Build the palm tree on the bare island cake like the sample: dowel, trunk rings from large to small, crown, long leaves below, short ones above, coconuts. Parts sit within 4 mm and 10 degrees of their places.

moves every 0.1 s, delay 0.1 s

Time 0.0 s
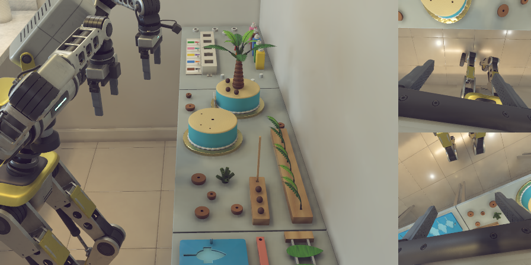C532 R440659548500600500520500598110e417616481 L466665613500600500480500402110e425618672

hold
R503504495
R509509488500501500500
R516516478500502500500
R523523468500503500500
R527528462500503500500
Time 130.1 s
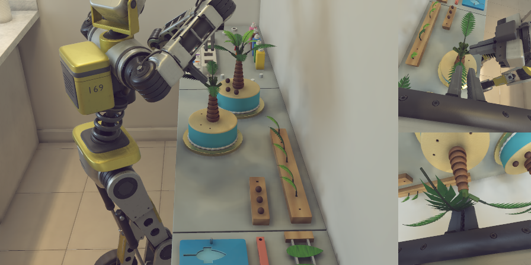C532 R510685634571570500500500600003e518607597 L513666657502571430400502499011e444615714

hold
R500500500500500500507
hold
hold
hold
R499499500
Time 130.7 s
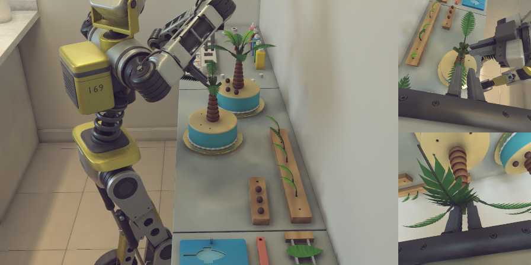C532 R510685634571570500500500600010e518607597 L513666657502571430400502499011e444615714

R493492500
R486483500
R479474500
R479471498500500501504
R506482492500500505500
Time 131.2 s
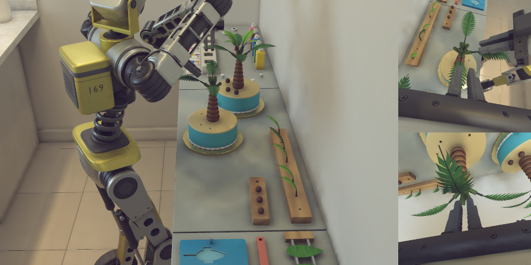C532 R502675634571571500499500600014e514602596 L513666657502571430400502499011e444615714

R538495484500500509500
R556502479499500512500
R558503478499500513500
R556502479500500512500
R556502479500500512500
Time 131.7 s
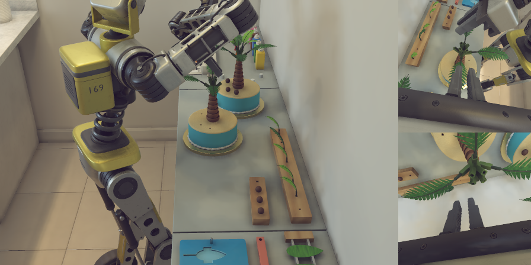C532 R528674623555584500499500600014e534607565 L513666657502571430400502499011e444615714

R557503478500500512500
R557506479500500512500
R553516480499500513500e507522462
R548527482499500514500e506523473
R541539484500500513500
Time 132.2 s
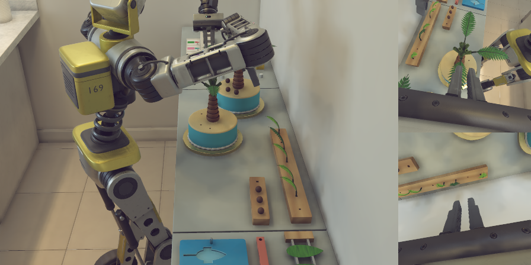C532 R554680613535594500500501600014e539616543 L513666657502571430400502499011e444615714

R534548486500500512500
R529553488500500512500
R527554490500500512500
R525553490500500512500
R523549491500500511500
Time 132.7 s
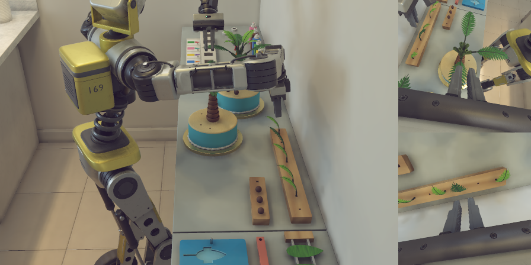C532 R573709605509600500500500600014e544636540 L513666657502571430400502499011e444615714

R518538492500500508500
R513525495500500505500
R506512498
hold
hold
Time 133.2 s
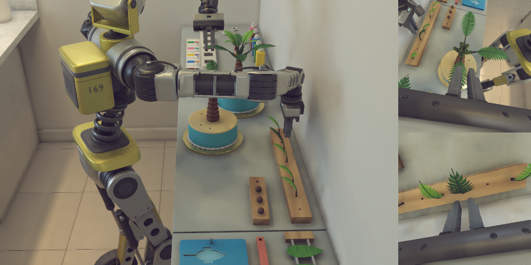C532 R578722602500600500500500600014e545643543 L513666657502571430400502499011e444615714

hold
R503510500
R504520500
R504525500e501511509
R503524500e501510509
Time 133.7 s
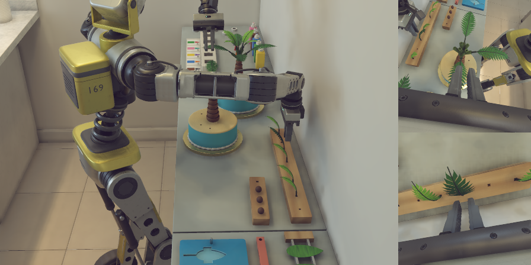C532 R580728602500600500500500600014e545647545 L514666657502571430400502499011e444615714

R501521500e500509506
R500517500
R500514500
R499512500
R499507500
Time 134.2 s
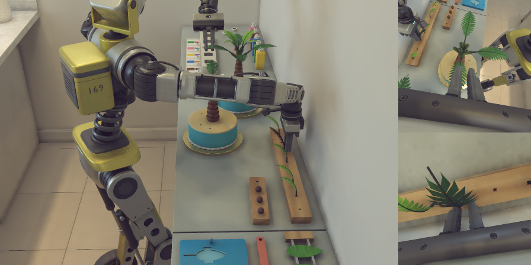C532 R580737602500600500500500600014e545650547 L513666657502571430400502499011e444615714

hold
hold
R500500501500500500492
hold
R500498500
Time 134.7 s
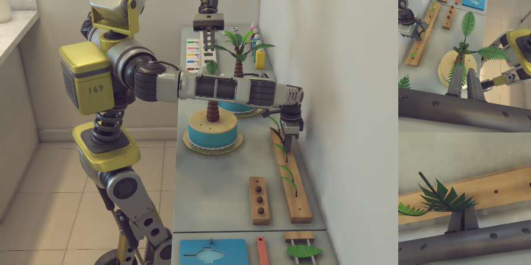C532 R580738603500600500500500600003e545651548 L513666657502571430400502499011e444615714

R499491500
R499482500
R499479500
R499481499
R500489500
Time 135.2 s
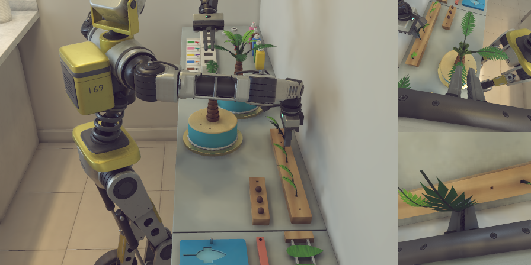C532 R579730602500600500500500600003e545647545 L513666657502571430400502499011e444615714

R500496500
hold
hold
R496496503500508498500
R492491506500518496500
R487484509499529493500
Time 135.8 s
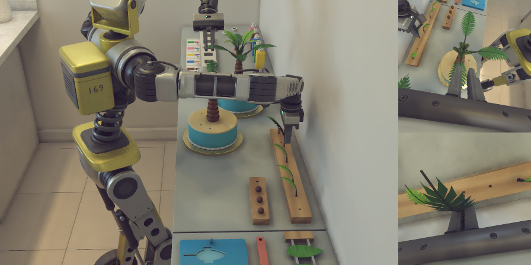C532 R579728603501600500504500600003e545646545 L514666657502571430400502499011e444615714

R484480511497537491500
R481478513495541490500e500480517
R480478512494543490500e499479524
R483482509494536493500e499487523
R491491504497518497500e499494512
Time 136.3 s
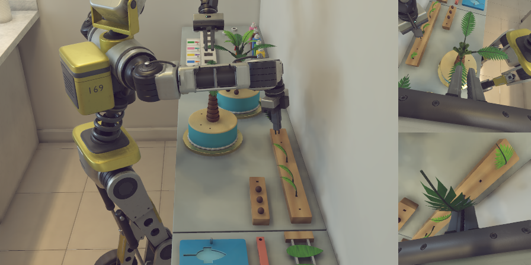C532 R569717609515598486570500571003e545636553 L513666657502571430400502499011e444615714

R498498501499505500500e500499505
hold
hold
R500501500
R500500500500500500500
